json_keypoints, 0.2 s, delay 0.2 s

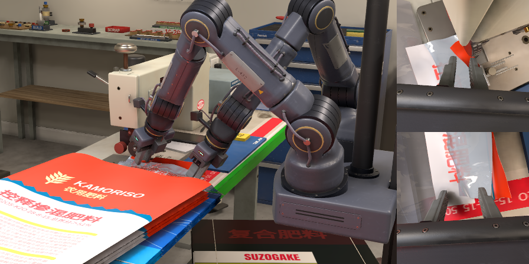R 386 131 17, 52 -6 -85, -13 -99 -1, 49. L 556 92 33, 48 -31 -82, -45 -89 7, 20. Base. Camera -225 1556 586, 37 -89 -28, -92 -39 2
{"right": {"points": [323.9, 138.0, 119.8, 390.2, 165.6, 17.7, 381.4, 97.2, 16.8]}, "left": {"points": [498.4, 128.9, 131.4, 547.4, 74.3, 34.4, 565.4, 110.2, 31.6]}, "base": [0.0, 0.0, 0.000]}

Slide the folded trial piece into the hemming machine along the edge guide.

{"right": {"points": [324.8, 140.1, 117.1, 390.9, 165.6, 14.3, 381.2, 97.3, 14.3]}, "left": {"points": [488.8, 139.7, 144.2, 537.3, 84.9, 46.9, 555.4, 121.0, 44.0]}, "base": [0.2, 0.0, 0.000]}
